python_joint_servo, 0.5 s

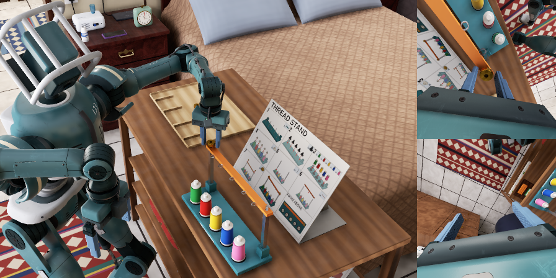R joints -21 137 34 99 -46 87 -149, 415 -290 368, 0 0 -100, 0 100 0, 110. L joints 97 65 -84 117 98 -100 150, 392 282 227, 0 1 -100, -99 -13 0, 38. Torso joints 369. Base. Camera 953 -899 1220, -35 72 -60, 90 43 0
right.servo_j([-0.362, 2.396, 0.588, 1.730, -0.811, 1.518, -2.606])
right.gripper.move(0.110)
left.servo_j([1.685, 1.142, -1.463, 2.044, 1.704, -1.739, 2.614])
left.gripper.move(0.038)
torso.move(0.369)
base.move(0.000, 0.000, 0.000)

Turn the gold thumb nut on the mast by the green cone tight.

left.servo_j([1.712, 1.142, -1.495, 2.042, 1.712, -1.729, 2.819])
left.gripper.move(0.000)
